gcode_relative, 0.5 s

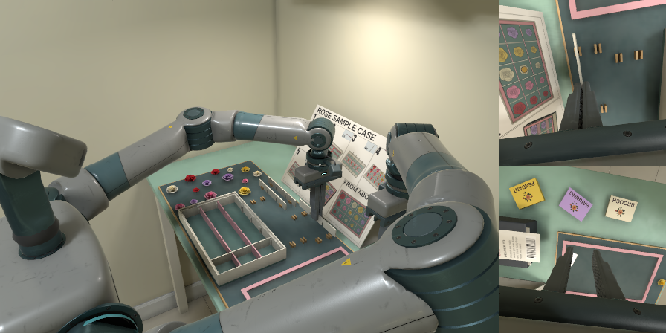R 627 -256 172, 0 0 -100, -99 13 0, 34. L 724 56 54, 0 0 -100, -99 14 0, 2. Base. Camera 76 -582 727, 48 73 -49, 82 -57 -5

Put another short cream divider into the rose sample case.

T2 G91 G1 X-43.1 Y14.4 Z29.2 A0.0 B-0.3 C19.9 S0.0
